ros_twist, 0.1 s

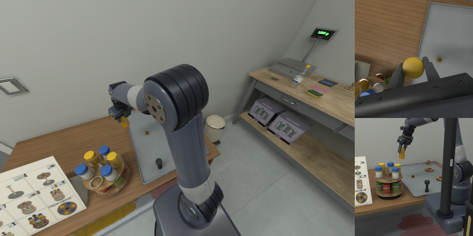R 557 181 247, 38 19 -90, 47 -88 1, 41. Base. Camera 13 118 708, 63 -31 -71, -45 -89 0

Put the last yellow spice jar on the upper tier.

twist: {linear: {x: -0.204, y: 0.145, z: 0.081}, angular: {x: 0.00, y: 0.02, z: 0.36}}
gripper: {position: 0.033}
cmd_vel: {linear: {x: 0.000, y: 0.000}, angular: {z: 0.00}}
